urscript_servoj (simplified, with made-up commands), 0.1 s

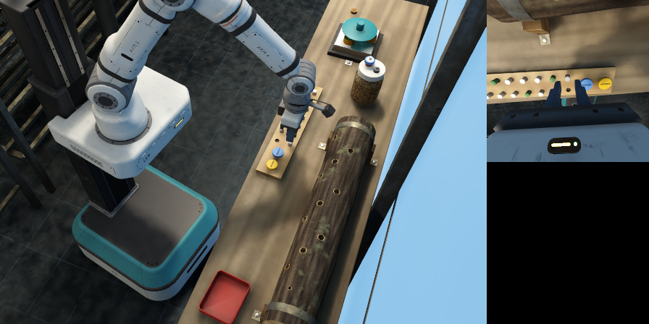R joints -25 27 110 0 44 15, 506 211 73, -1 -1 -100, 19 -98 1, 26. Torso joints 478. Base. Camera 839 -567 1161, -30 47 -83, 84 54 0
servoj([-0.4440, 0.4638, 1.9215, -0.0060, 0.7633, 0.2571])
rq_move(194)
set_torso([0.478])
set_base([0.000, 0.000, 0.0000])

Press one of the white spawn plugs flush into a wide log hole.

servoj([-0.4408, 0.4625, 1.9245, 0.0026, 0.7566, 0.2457])
